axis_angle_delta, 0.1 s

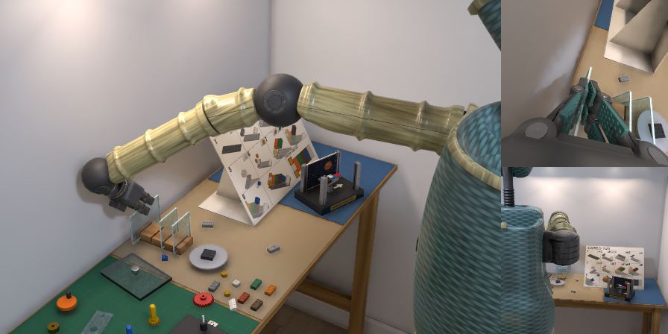R 967 -68 99, 3 -66 -75, -100 -4 0, 2. Base. Camera -68 1049 1116, 45 -73 -52, -85 -53 0

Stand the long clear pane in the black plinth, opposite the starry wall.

position: 0.0 0.0 0.3; gripper: 0.0
base: 0.0 0.0 0.0
